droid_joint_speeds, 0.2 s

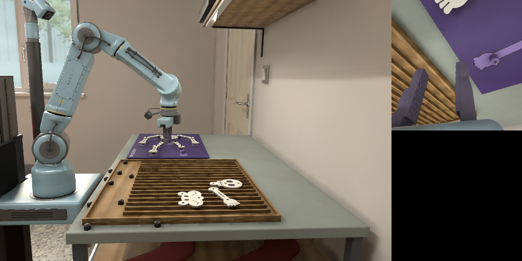R joints -14 15 -11 113 -12 61 -1, 481 33 940, 0 1 -100, 27 96 1, 36. Torso joints 405. Base. Camera 495 -1087 1173, 8 98 -18, 100 -7 2

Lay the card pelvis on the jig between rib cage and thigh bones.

[0.39, 0.16, -0.32, -0.22, 0.10, 0.13, 0.18, 0.50, 0.000, 0.000, 0.000, 0.00]
